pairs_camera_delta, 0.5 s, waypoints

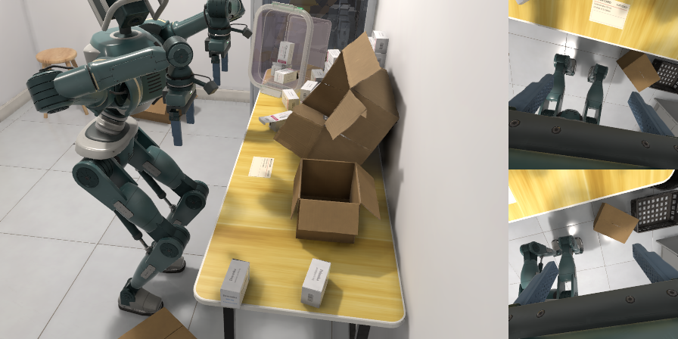R -182 -104 1185, -1 83 55, -14 55 -83, 110. L -106 -303 1450, -1 83 55, -14 54 -83, 110. Camera 873, 1 -83 -55

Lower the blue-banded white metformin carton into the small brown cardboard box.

R: position x=+0 y=+36 z=+24 rotation rx=+0.0 ry=+0.0 rz=+0.0 | L: position x=+0 y=+35 z=+23
